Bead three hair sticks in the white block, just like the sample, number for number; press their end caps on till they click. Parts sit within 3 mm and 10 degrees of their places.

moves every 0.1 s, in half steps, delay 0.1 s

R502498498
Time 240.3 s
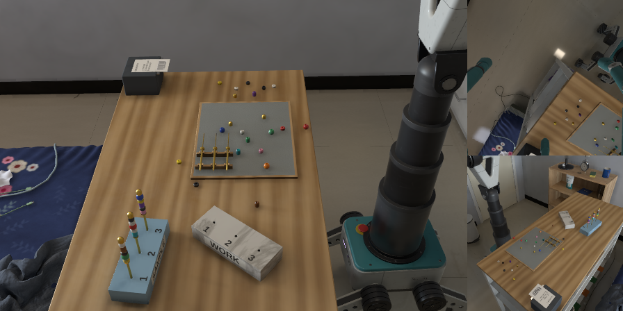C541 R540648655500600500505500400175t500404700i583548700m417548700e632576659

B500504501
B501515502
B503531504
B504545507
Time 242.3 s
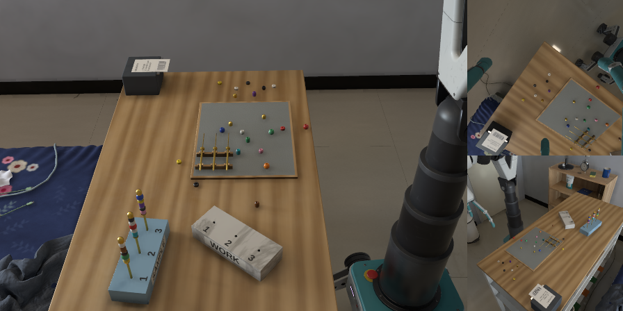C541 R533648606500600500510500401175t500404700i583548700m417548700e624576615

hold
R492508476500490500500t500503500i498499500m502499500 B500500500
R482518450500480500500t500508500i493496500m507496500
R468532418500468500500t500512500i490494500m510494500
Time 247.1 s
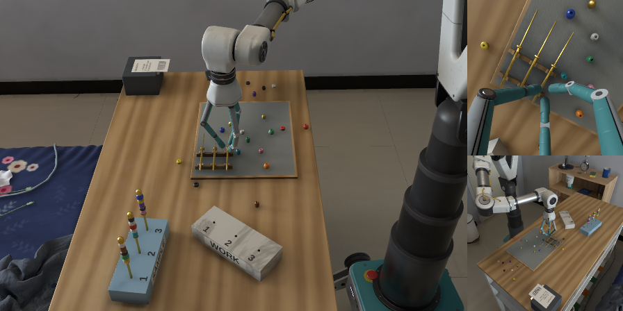C541 R490716504501600500600499497013t500488700i511506700m489506700e544637577

R504510498
hold
R502498500
hold
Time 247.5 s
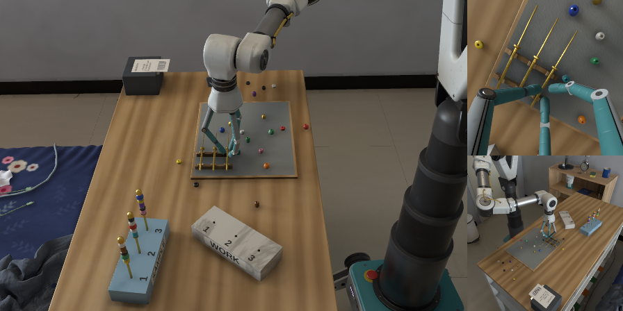C541 R490719504500600500600500498013t500488700i511506700m489506700e544638577

R502500498
R500510500
R500524500
R500530500
R500528498
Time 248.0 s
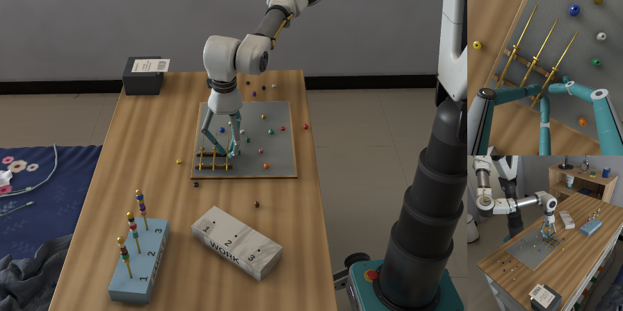C541 R490721504500600500600500498013t500488700i511506700m489506700e545639577

R500516498
hold
hold
hold
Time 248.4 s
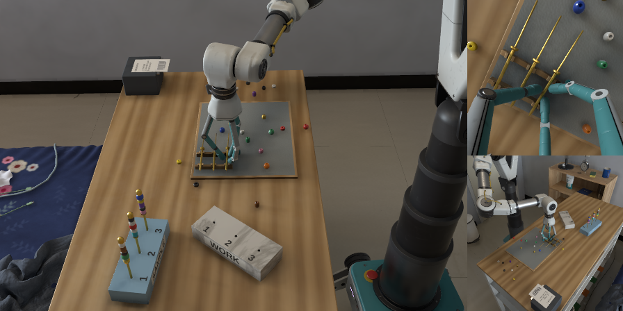C541 R489724504500600500600500498013t500488700i511507700m489507700e545640576

Rt500504500i497498500m503498500
Rt500506500i495497500m505497500
Rt500506500
Rt500500499i495497499m501499499
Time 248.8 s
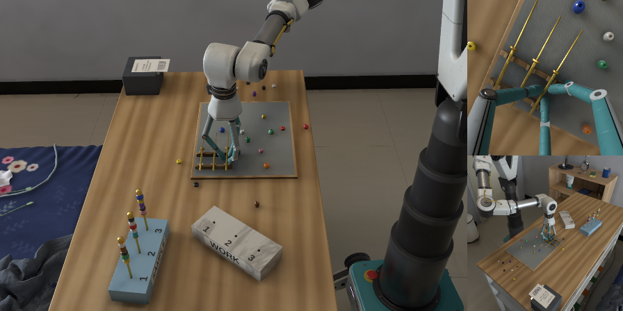C541 R490725504500600500600500498007t500490700i509506700m491506700e545640576

Rt500500499i494496499
Rt500504499i497497499m503497499
Rt500510497i494495497m508495497
Rt500511497m510494497
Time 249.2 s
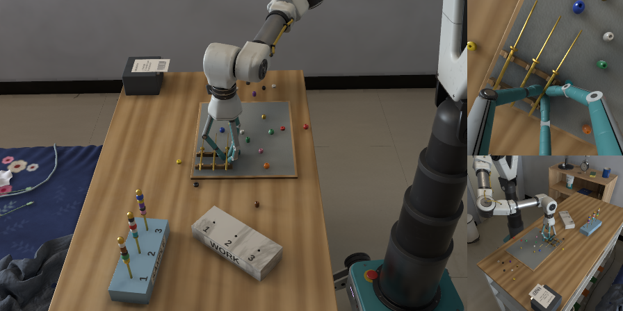C541 R490725504500600500600500498004t500490700i505505700m492505700e545640576

Ri494494497m508494497
Rt500509497m506494497
hold
R502496498
R502494498
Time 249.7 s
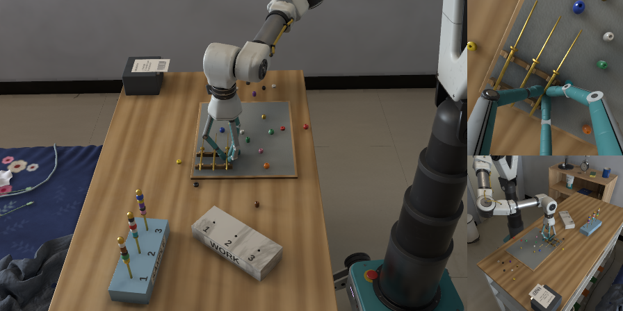C541 R490725504500600500600500498002t500492700i505505700m495505699e545640576

R502492498
R502490500i494493496m505493497
hold
hold
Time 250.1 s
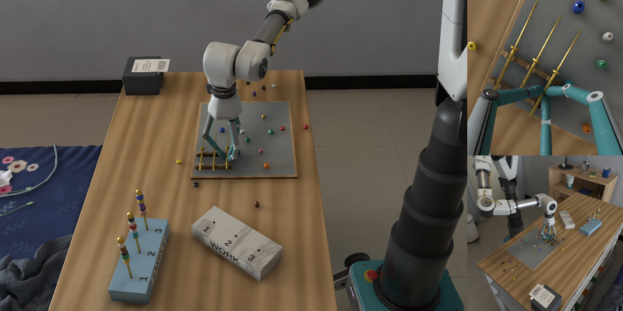C541 R490724504500600500600500498002t500492700i505505699m495505699e545640576

Ri494494497m507494497
hold
hold
R502472490
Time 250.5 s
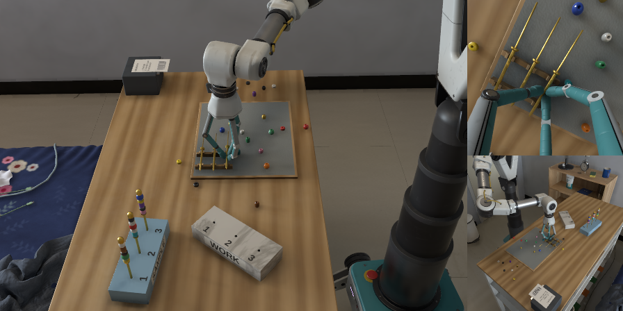C541 R490723504500600500600500498002t500492700i505505699m495505699e545640576

R500448482
R498436468502496502500
R498446460506492506500
R502464462510484512500
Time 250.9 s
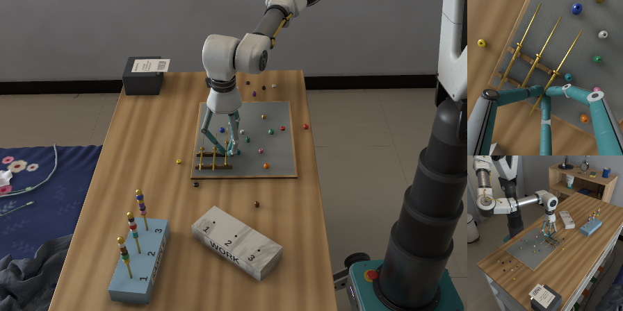C541 R489716501499600500600501499002t500492700i505505699m495505699e542638575

R504478468516476520500
R506488472520470524500
R506490470520466526500
R504490462520466526500
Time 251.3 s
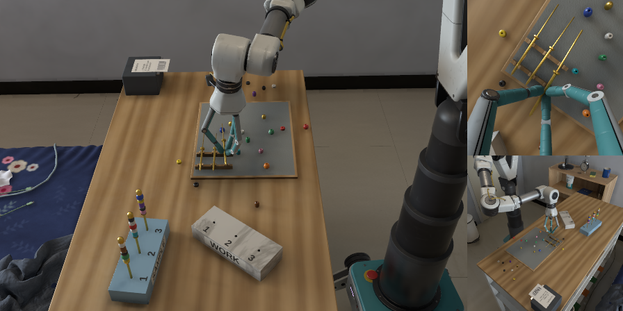C541 R489712496487599509598511514002t500492700i505505699m495505699e539638570

R502492458522466526500
R502492452522466526500
R502492450522466526500
R502492450520466526500
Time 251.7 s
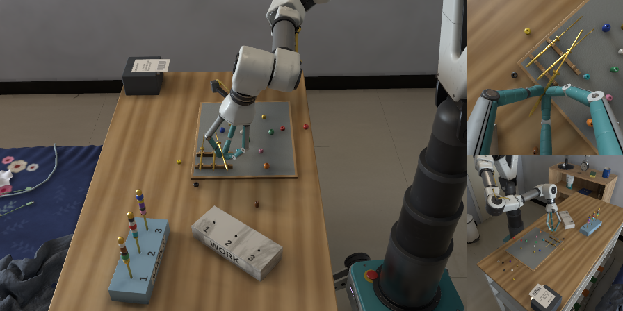C541 R487711490470594517591523536002t500492700i505505699m495505699e536640563

R502492450520466526500
R502494452520466528500
R504494450522466528500
R504494452522466526500
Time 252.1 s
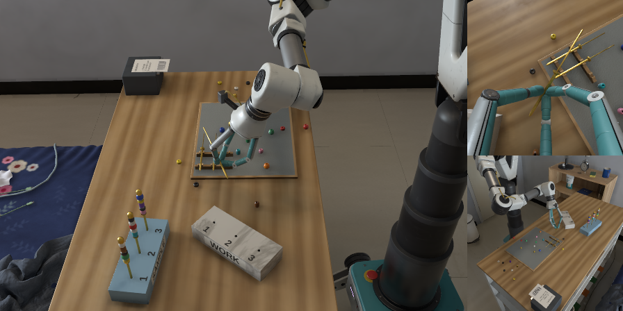C541 R486709482452585520577530556002t500492700i505505699m495505699e533641556

R502494452520466526500
R500494454520468526500
R502496452520468526500
R502494454522466526500
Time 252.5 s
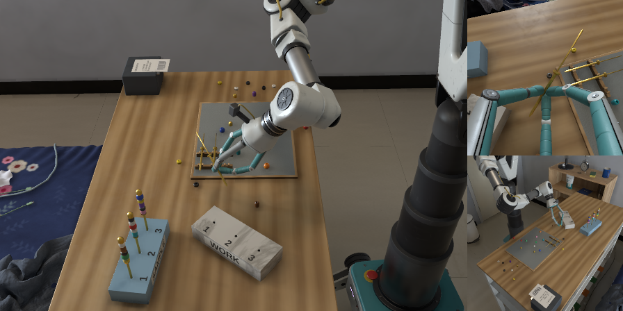C541 R485708473436574519559533574002t500492700i505505699m495505699e530641548

R502494452520466526500
R500494454520466526500
R500496454520466526500
R500496454520466526500
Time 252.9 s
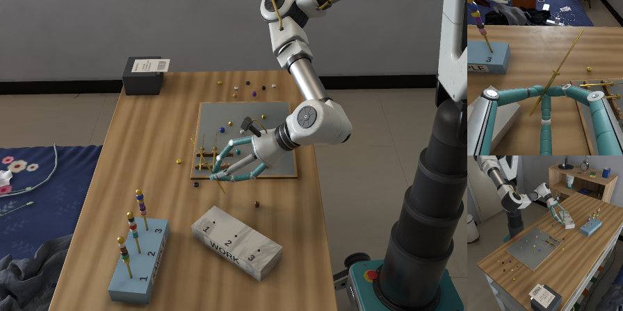C541 R484706465422561513537530588002t500492700i505505699m495505699e528641542

R498494456520466526500
R498494456520466526500
R498494458522466526500
R500496460522466526500e500502486
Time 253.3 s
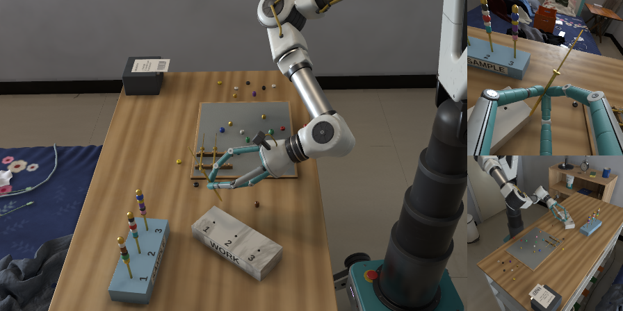C541 R482705457412547502514522596002t500492700i505505699m495505699e526639536

R498496464520466526500e512518504
R500500472520466526500e518526516
R500500480518468526500e510514516
R502500484516472522500e504504514
